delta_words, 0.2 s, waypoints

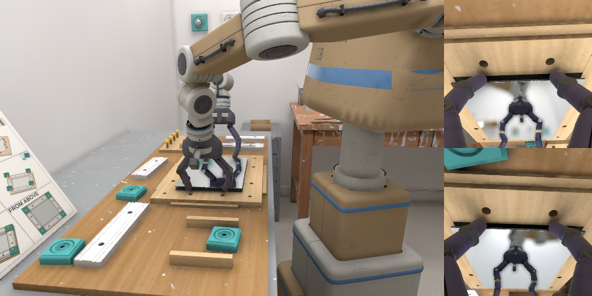R -14 326 956, -4 96 -29, 99 0 -14, 76, tips 0 -46 146, 0 46 147. L -47 324 711, 4 96 28, -99 0 13, 76, tips 0 47 146, 0 -46 146. Base. Camera 374, -1 30 95, 100 3 0

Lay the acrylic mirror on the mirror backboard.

R left 1 up 1 near 4 tipnear 1 close 1t500500500i500499500 L right 1 up 1 away 4 tipaway 1 close 1t500500499i500500500
